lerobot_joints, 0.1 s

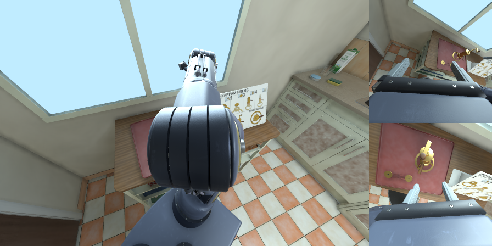R joints -88 34 -141 106 17 66 127, 311 -415 359, 28 -18 -94, -8 -98 16, 60. L joints 45 -29 14 97 36 86 137, 324 264 500, 58 -47 -66, -31 -88 36, 110. Torso joints 572. Base. Head -47 49. Camera 24 -57 732, 45 -48 -76, -73 -68 0
{"right_j1.pos": -87.7, "right_j2.pos": 33.7, "right_j3.pos": -140.8, "right_j4.pos": 106.1, "right_j5.pos": 17.1, "right_j6.pos": 66.2, "right_j7.pos": 126.8, "right_grip.pos": 54, "left_j1.pos": 45.5, "left_j2.pos": -29.5, "left_j3.pos": 14.0, "left_j4.pos": 96.7, "left_j5.pos": 36.1, "left_j6.pos": 85.7, "left_j7.pos": 137.0, "left_grip.pos": 100, "t1.pos": 571.6, "forward.pos": 0.0, "left.pos": 0.0, "turn_left.pos": 0.0, "pan.pos": -47.1, "tilt.pos": 49.0}

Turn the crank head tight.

{"right_j1.pos": -88.1, "right_j2.pos": 34.0, "right_j3.pos": -141.3, "right_j4.pos": 106.5, "right_j5.pos": 17.0, "right_j6.pos": 65.9, "right_j7.pos": 125.9, "right_grip.pos": 54, "left_j1.pos": 45.5, "left_j2.pos": -29.5, "left_j3.pos": 14.0, "left_j4.pos": 96.7, "left_j5.pos": 36.2, "left_j6.pos": 85.6, "left_j7.pos": 137.0, "left_grip.pos": 100, "t1.pos": 571.6, "forward.pos": 0.1, "left.pos": -0.1, "turn_left.pos": 0.0, "pan.pos": -47.1, "tilt.pos": 49.0}
